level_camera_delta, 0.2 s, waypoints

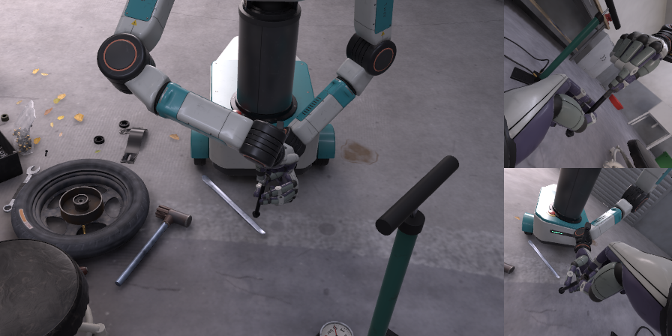R 65 878 996, -12 99 11, 51 -3 86, 0, tips 15 37 121, 16 64 122, 7 33 70, -8 29 64, -17 31 56. L 61 949 1007, -73 2 -68, -68 1 74, 5, tips 15 -37 122, 24 -59 122, 6 -56 124, -8 -29 64, -17 -31 56. Camera 1216, 3 65 76, 100 -4 0

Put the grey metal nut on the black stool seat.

R500499501506450495500t501509497i501492498m500500500r500500499l500500501 L501500499500500500495t500489496i499503499m500507497r500500499l501500501
